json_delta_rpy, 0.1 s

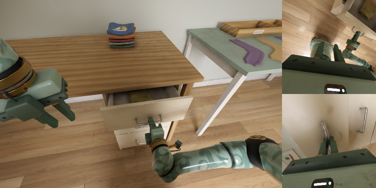R 549 -113 663, 98 1 -22, -22 0 -98, 10. L 444 148 910, 8 -11 -99, 24 -96 12, 30. Base. Head -10 45. Camera 253 -14 1155, 70 -12 -71, -17 -99 0

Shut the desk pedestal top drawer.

{"right": {"position": {"x": 9.2, "y": -0.2, "z": 0.0}, "grip": 0.00}, "left": {"position": {"x": -2.7, "y": 7.0, "z": 0.4}, "rotation": {"roll": -0.1, "pitch": -0.1, "yaw": 0.6}}}
